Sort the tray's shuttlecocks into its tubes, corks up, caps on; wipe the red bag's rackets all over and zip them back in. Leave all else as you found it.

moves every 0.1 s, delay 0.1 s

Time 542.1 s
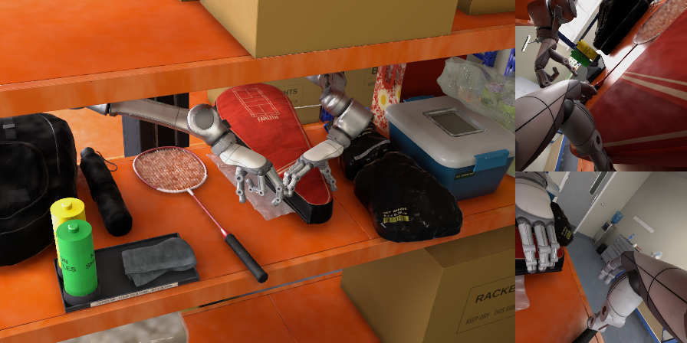C534 R513732569522596483589473464070t511505634i526592636m507590635r489543571e395679609 L547751604496596472587517547104t507526626i525370623m507370624r489369620e561708714

R497511534496483494500t502509500i500489500m500489500 L499505502t500503498
R497513535496483494500t502509500i500489500m500489500
R498514535497482493500t502510500i500489500m500489500 Lt500504498
R500515535498482493500t502510500i500489500m500489500 Lt499505497
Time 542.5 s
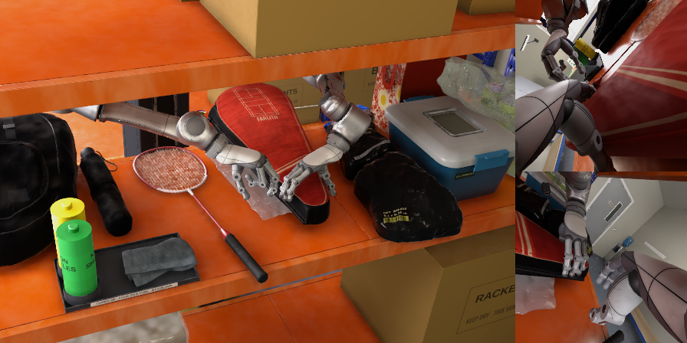C534 R513737583534593483593464489044t513517634i526578636m507576635r489543571e387683610 L547754604496596472587517547104t507526626i525370623m507370624r489369620e560710714

R501515536498483493500t502510500i500494500m500495500 Lt499505497
R502516537497483492500t502510500i500494500m500496500 Lt500503498
R502516536497483492500t501505500i500498500m500499500 Lt500501500
R502514533498484493500t501511497i499491498m500492498r500501499
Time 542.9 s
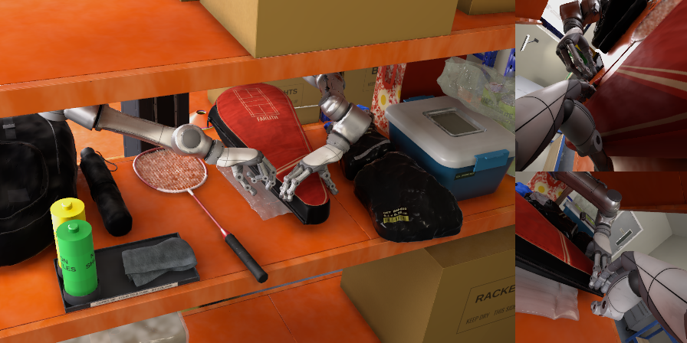C534 R514743597547587489588454514023t515530634i526569636m507568635r489543571e384689611 L547754604496596472587517547104t506532623i525370623m507370624r489369620e560710714

R502511528499486494500t500501500i500498500m500499500r500501500 Lt500499501
R501507520499491496500t500502500 Lt500501499
R500503510t500500502r500500501 Lt500502498
R500501504500499500500t501512497i499494498m500494498r500500499
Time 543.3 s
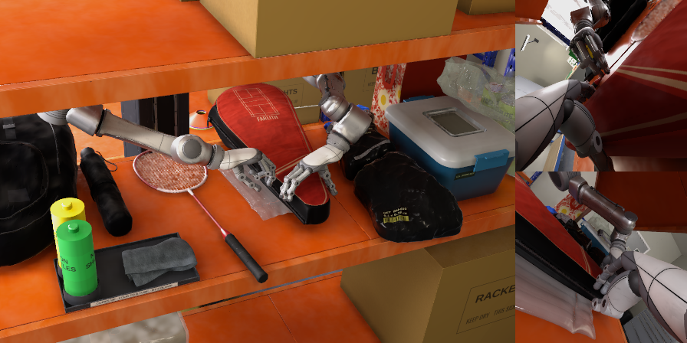C534 R516747607555584495581449529016t516533634i526566636m507566635r489544571e385691611 L547754604496596472587517547104t506530624i525370623m507370624r489369620e560710714

Rt500500501i500501500m500501500r500499500 Lt500500499
Rt500499500i500502500m500501500 Lt500504497
Li500499500
Ri500501500 Lt500501499i500503503m500504503r500503503
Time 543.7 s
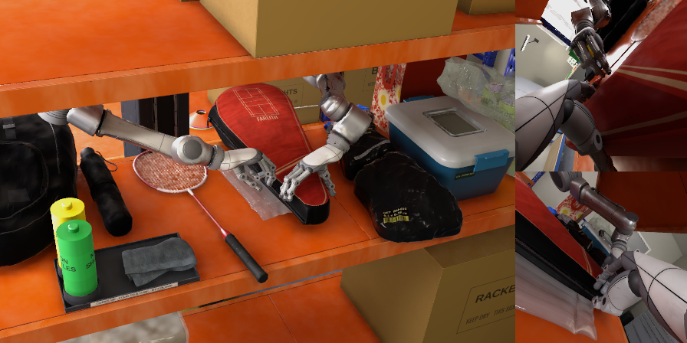C534 R516748607555584496581449530014t516536634i525566635m507566635r489543571e386691611 L547754604496596472587517547104t507524627i525370623m507370624r489369620e560710714

Lt501496500i500507505m500507505r500507505
Lt501492503i500510507m500510507r500510507
Lt501490505i500511507m500511507r500511507
Lt501489506i500511507m500511507r500511507
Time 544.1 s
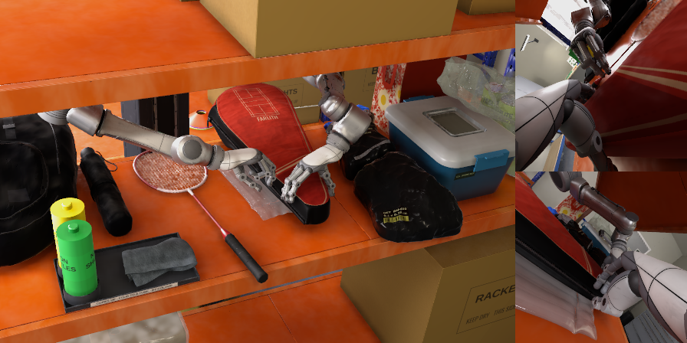C534 R516748607555584496581449529015t516535634i525566635m507566635r489543571e386691611 L547754604496596472587517547104t508520628i525377629m507378630r489377626e560710714

Lt501493504i500512506m500511504r500511504
Lt499509496i499502500m500511502r500511502
Lt498513493i499500498m500511500r500511501
Lm500511500r500511500
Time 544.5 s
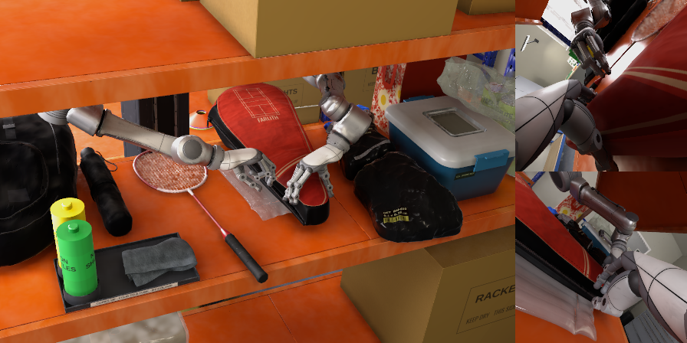C534 R516748607555584496581449529015t516535634i525566635m507566635r489543571e386691611 L547754604496596472587517547104t507522628i525383633m506392635r489391631e560710714

Lm500511500r500512500
Li500498499m500512500r500513500
Li500497499m500512500r500500501
Lm500512500
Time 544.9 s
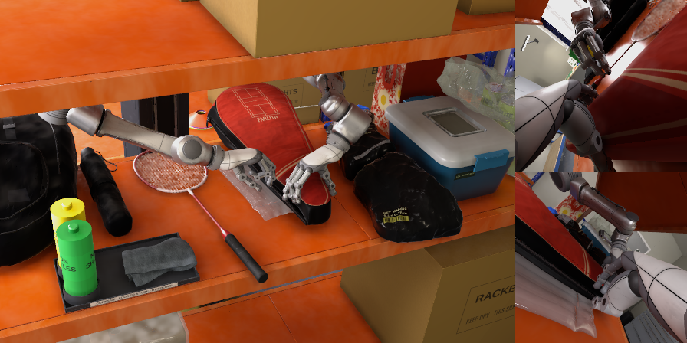C534 R516748607555584496581449529015t516535634i525566635m507566635r489543571e386691611 L547754604496596472587517547104t507526626i525381631m506403635r488400631e560710714

Lt500501500i500499500m501500500
Lt499484506i500510503m500505499r500502500
Lt499465510i499521505m500511498r500504500
Lt500452510i499526505m499517498r500506500
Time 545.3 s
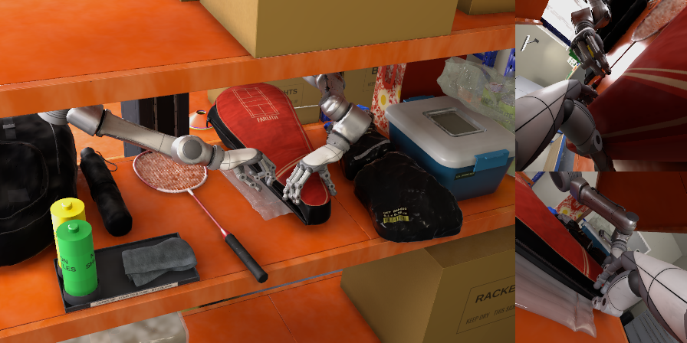C534 R516748607555584496581449529015t516535634i525566635m507566635r489543571e386691611 L547754604496596472587517547104t507523627i525385632m507403635r488397632e560710714

Lt499458505i499522504m500518497
Lt499464499i499521502m500520497r500507500
Lt500460497i500522499m500525495r500507500
Lt500463496i500520497m500526495r500507500
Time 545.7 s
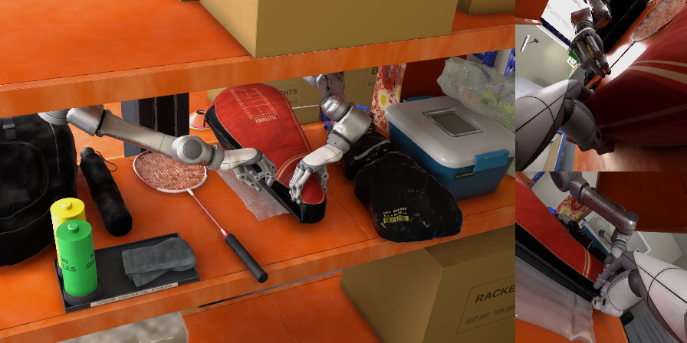C534 R516748607555584496581449529015t516535634i525566635m507566635r489543571e386691611 L547754604496596473587517546058t512487636i523412637m506414635r489403631e560710714

Lt502464490i500519495m500529494r500507500
Lt504460483i499526492m499534494r500507500
Lt504460481i499528491m498541492r500507499
Lt503465484r500507499
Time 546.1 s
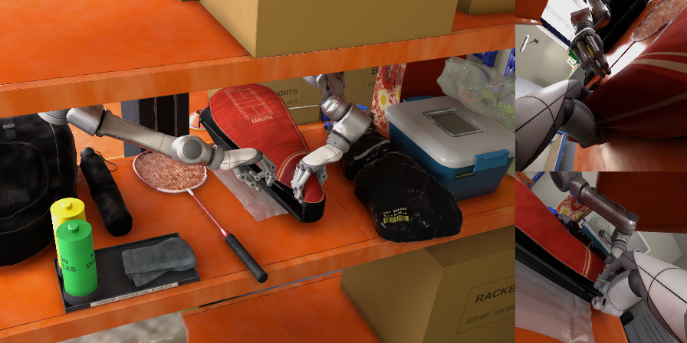C534 R516748607555584496581449529015t516535634i525566635m507566635r489543571e386691611 L547754604496596472587517546026t515470633i524429634m507427638r489411631e560710713

Lt503465485i498520493m498535487r499507499
Lt504462484i497519493r499506500
Lt504461483i497520492r500506500
Lt504462484r500505500
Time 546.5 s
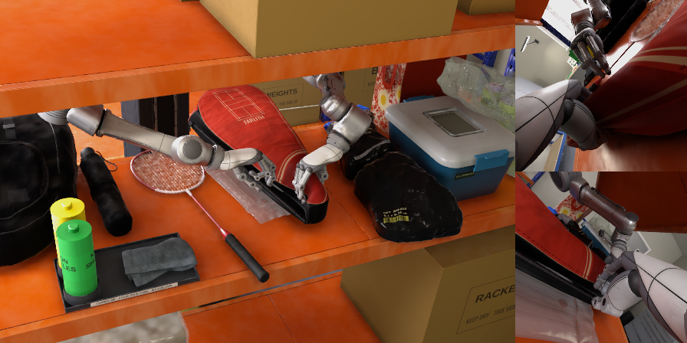C534 R516748607555584496581449529015t516535634i525566635m507566635r489543571e386691611 L547754604495596472587518546021t515471633i524435634m506433641r488418631e560710714

Lt504464485i499518493m499529486r500505500
Lt503467488i499516494m499527487
Lt503471490i499514495m499526488
L500500502500500500500t502475492i499512496m497524489r500504499
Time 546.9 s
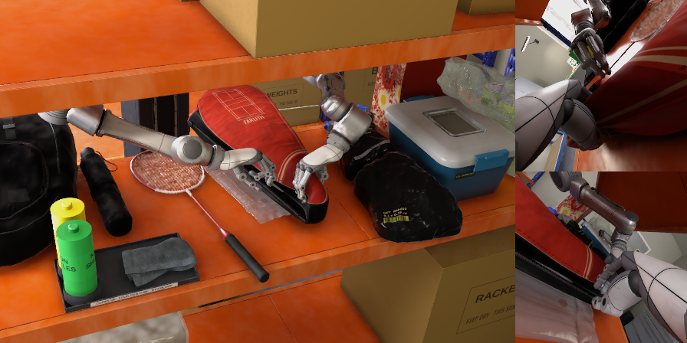C534 R516748607555584496581449529015t516535634i525566635m507566635r489543571e386691611 L547754604495596472587518546021t515472633i524436634m509434641r489421631e560710714

Lt502478494i499510497m496523490
Lt501480496i499508498m499522491r500503500
Lt502479495m503520491
Lt502477494m501521490r500502500
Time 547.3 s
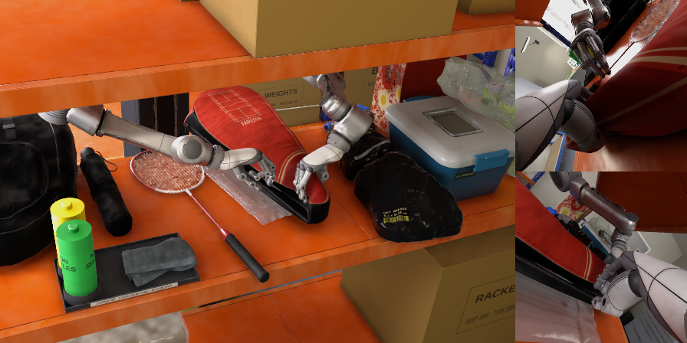C534 R516748607555584496581449530015t516535634i525566635m507566635r489543571e386691611 L547754604495596472587518546025t514477634i524435635m506435641r489422631e560710714

Lt502476494r500503499
Lt502474493i499510496
Lt503469491i499513495m500523489r500504499
L499499501500499501500t504465489i499514494
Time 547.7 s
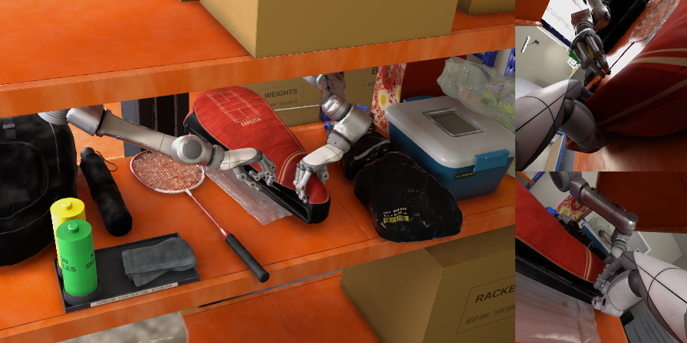C534 R516748607555584496581449530015t516535634i525566635m507566635r489543571e386691611 L547754604495596472587518546025t514477634i523436634m505436641r489424631e560710714

L500499502499499502500t504464488i499515494m499524488
L500499502498500503500t504465489r500503500
L500499502497500504500t504466489i498514494m495523489
L500500502498500505500t503469490i498512495m494521490
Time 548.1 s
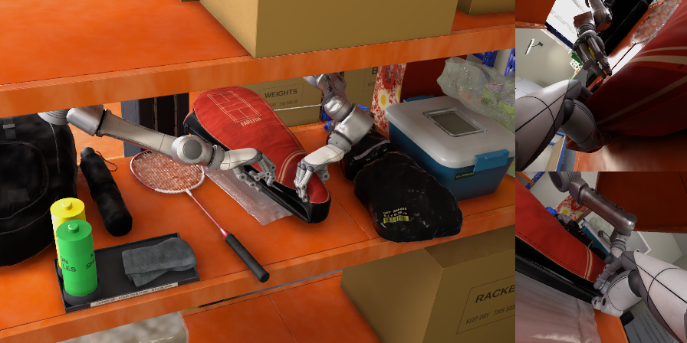C534 R516748607555584496581449529015t516535634i525566635m507566635r489543571e386691611 L547754604492595470586522545023t514476634i525436634m512437640r489424631e560711714

L501500503498500505500t503472492i499510496m494520491
L500499503498499504500t502474494i499509497m494519492
L500499503497499504500t502476494i499508497
L500499502497500504500t502477494
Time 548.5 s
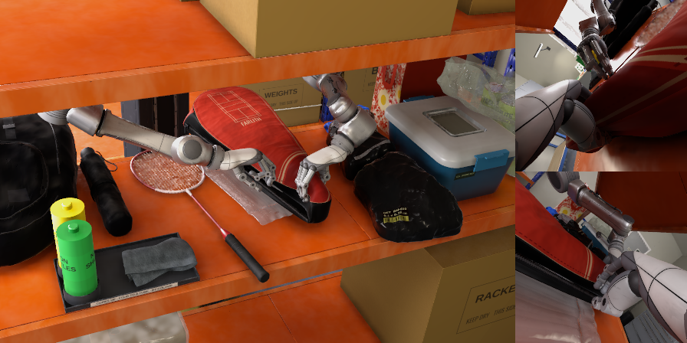C534 R516748607555584496581449529015t516535634i525566635m507566635r489543571e386691611 L547753604486594467585528545023t514476634i524436635m510437640r489424632e560713715

L500500502497500505500t502478495i499507498m496518492
L500500502497499505500t502478495i499507497
L501500502497499505500t502475494i499509497m497519491
L501499503497500505500t503472493i499510496
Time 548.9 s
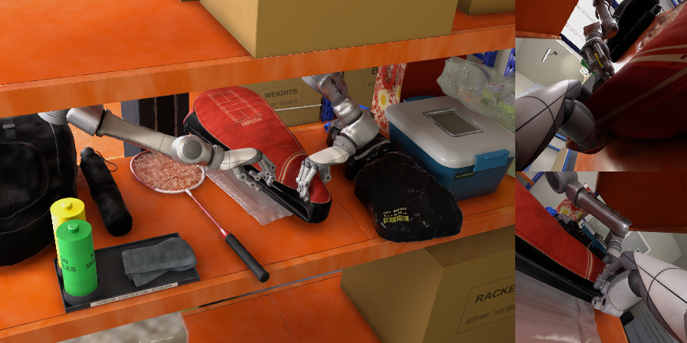C534 R516748607555584496581449529015t516535634i525566635m507566635r489543571e386691611 L547753604481591464583535544025t514478634i524436635m506437640r489424632e560715716

L500499503497500505500t503469491i499512495m500520490r499504499
Lt503467491i499513495m500521490r499505499
L499500501499499502500t504466490m499521489
Lt503467490
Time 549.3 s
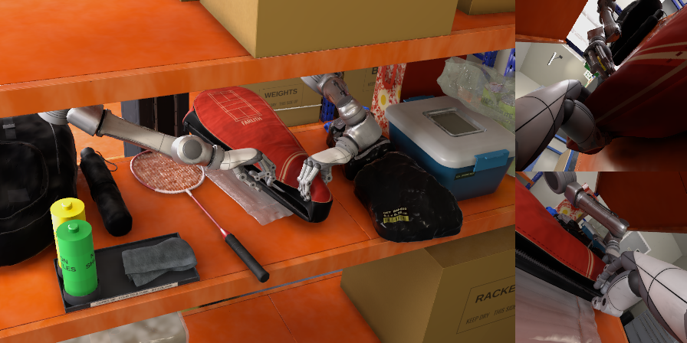C534 R516748607555584496581449529015t516535634i525566635m507566635r489543571e386691611 L547753605476589462581540543023t514477634i524437634m504438640r489425631e560716716

Lt503468491m503520490r500504499
Lt503469491
Lt503470491i499511496r500504499
Lt503472492i499509496m497519491
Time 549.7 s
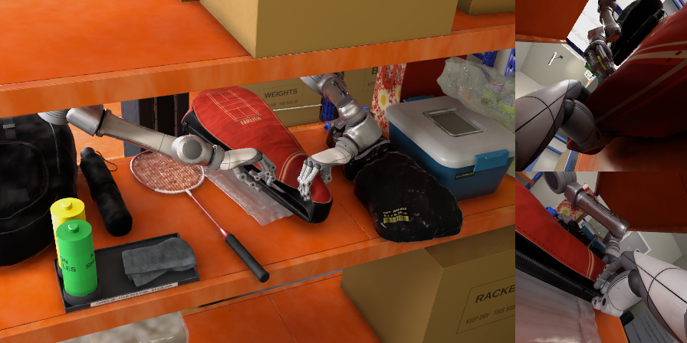C534 R516748607555584496581449529015t516535634i525566635m507566635r489543571e386691611 L547753604476589462581540543021t514476634i524437634m510439640r489426631e560716716

Lt502475494i499508497m496518492
Lt502477495i499507498m496517492r500503499
L501499502499503499500t502479495i499506498
L504499501498507497500t502479495m496516492
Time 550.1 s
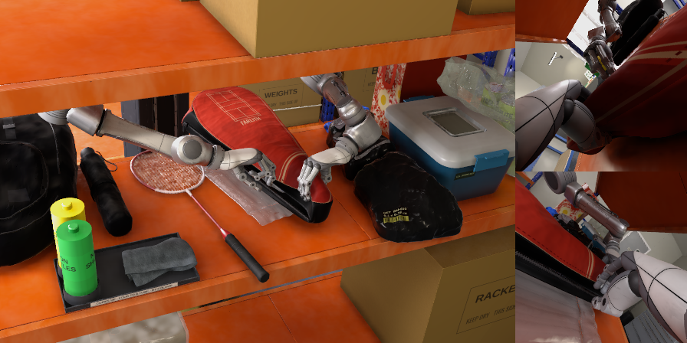C534 R516748607555584496581449529015t516535634i525566635m507566635r489543571e386691611 L547753604476589462581540543022t514476634i525437635m510438640r489425632e560716716

L505499500498509495500t502480496i499505498r500503499
L505499500498509494500t502480496
L502498502498507496500t502476494i499509496m499518491
Lt503473493i499511496m499520491r500503499
